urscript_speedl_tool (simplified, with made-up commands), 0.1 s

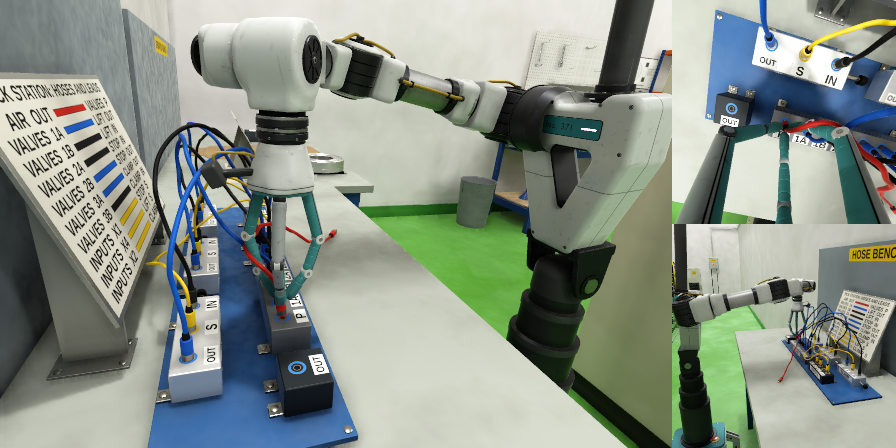R -58 265 435, 0 100 0, -5 0 100, 9, tips 0 -9 200, 9 9 199, -9 6 199. Base. Camera 354, 2 35 94, 100 -6 0

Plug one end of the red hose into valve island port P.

speedl(in_tool([-0.008, 0.002, 0.003, 0.00, 0.00, 0.00]), a=5)
rq_move(255)
set_thumb([0.000, 0.000, 0.000])
set_index([0.000, 0.000, 0.000])
set_middle([0.000, 0.000, 0.000])
set_base([0.000, 0.000, 0.00])
